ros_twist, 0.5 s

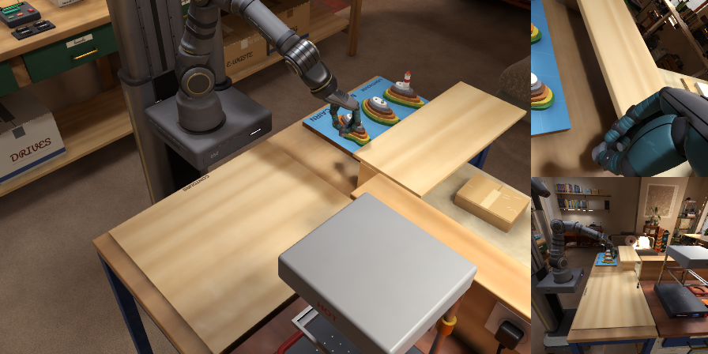R 491 140 138, 1 0 -100, 81 59 0, 9, tips 13 28 104, 18 49 105, 4 51 106. Base. Camera 1122 -652 916, -55 47 -69, 66 75 -2

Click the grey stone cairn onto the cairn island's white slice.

twist: {linear: {x: -0.100, y: 0.162, z: -0.023}, angular: {x: -0.01, y: 0.01, z: 0.73}}
gripper: {position: 0.000}
thumb: {thumb_x: 0.000, thumb_y: -0.001, thumb_z: 0.000}
index: {index_x: -0.001, index_y: 0.000, index_z: -0.002}
middle: {middle_x: 0.000, middle_y: 0.000, middle_z: 0.000}
cmd_vel: {linear: {x: 0.000, y: 0.000}, angular: {z: 0.000}}
